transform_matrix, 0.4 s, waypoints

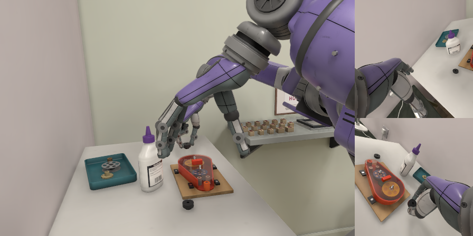R 478 -165 967, 0 0 -100, 87 50 0, 10, tips 15 30 124, 15 67 125, 7 44 66, -10 41 58. L 458 285 1108, 0 0 -100, -98 20 0, 96, tips 15 12 123, 21 -106 124, 4 -106 125, -13 -107 122. Base. Camera 491 721 1261, 1 -97 -23, -100 0 -5
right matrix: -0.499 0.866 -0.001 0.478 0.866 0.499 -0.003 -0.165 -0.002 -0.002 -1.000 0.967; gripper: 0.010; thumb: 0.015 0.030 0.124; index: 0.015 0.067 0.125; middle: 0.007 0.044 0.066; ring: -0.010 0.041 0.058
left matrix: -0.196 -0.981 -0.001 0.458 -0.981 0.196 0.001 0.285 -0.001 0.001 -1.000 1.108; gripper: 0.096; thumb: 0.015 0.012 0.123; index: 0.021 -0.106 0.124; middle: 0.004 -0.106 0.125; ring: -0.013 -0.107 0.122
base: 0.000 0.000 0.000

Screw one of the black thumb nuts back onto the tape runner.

right matrix: -0.673 0.740 -0.005 0.462 0.740 0.673 0.003 -0.095 0.006 -0.002 -1.000 0.979; gripper: 0.000; thumb: 0.016 0.041 0.121; index: 0.016 0.057 0.123; middle: 0.007 0.044 0.063; ring: -0.010 0.042 0.056
left matrix: -0.196 -0.981 -0.001 0.458 -0.981 0.196 0.000 0.285 0.000 0.001 -1.000 1.108
